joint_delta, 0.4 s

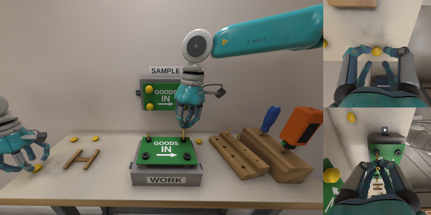R joints 78 32 -78 87 -94 80 115, 460 -75 155, -4 5 -100, -70 71 7, 0, tips 0 -5 124, 6 0 123, 0 8 124, -6 0 123. L joints 51 73 -80 96 -100 59 -99, 411 426 38, 1 0 -100, -71 -70 0, 40, tips 0 27 123, 27 0 123, 0 -27 123, -27 0 123. Torso joints 572. Base. Head 0 25. Camera 168 0 349, 91 0 -42, 0 -100 0

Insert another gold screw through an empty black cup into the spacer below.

R491495494494491491498500t500508495i488503493m500482489r512503493 L500500500500500500500499t500500501i500500500m500501500r500500500 B500500500 E500500
